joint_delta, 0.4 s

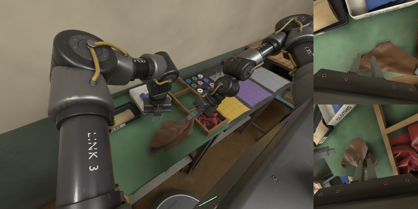R joints 108 57 -131 144 -35 -22 -5, 373 -220 85, 23 45 -86, -20 -85 -49, 9. L joints 105 -14 -114 86 -63 16 -21, 462 -78 86, 0 0 -100, -54 -84 0, 27. Torso joints 754. Base. Camera 162 175 615, 52 -43 -74, -60 -80 5

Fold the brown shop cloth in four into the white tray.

R403547556486488480433496 L495478504488497499516500 B500500500
